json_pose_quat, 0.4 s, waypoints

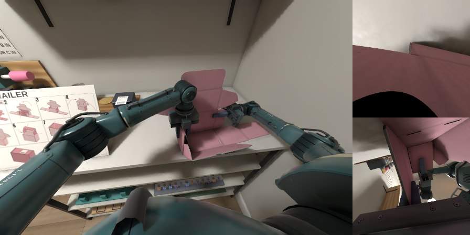R 483 -318 924, 2 100 1, -100 2 1, 3. L 432 -141 893, 0 0 -100, -3 -100 0, 32. Base. Head -15 41. Camera 109 -22 1291, 72 -20 -66, -27 -96 0
{"right": {"position": [0.483, -0.318, 0.924], "rotation": [0.507, -0.490, 0.504, 0.498], "gripper": 0.003}, "left": {"position": [0.432, -0.141, 0.893], "rotation": [0.001, -1.000, 0.017, 0.002], "gripper": 0.032}, "base": [0.000, 0.000, 0.000], "head": [-0.269, 0.721]}

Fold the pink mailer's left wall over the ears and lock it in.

{"right": {"position": [0.483, -0.318, 0.919], "rotation": [0.505, -0.491, 0.505, 0.498], "gripper": 0.000}, "left": {"position": [0.433, -0.133, 0.896], "rotation": [0.001, -1.000, 0.017, 0.003], "gripper": 0.000}, "head": [-0.268, 0.721]}
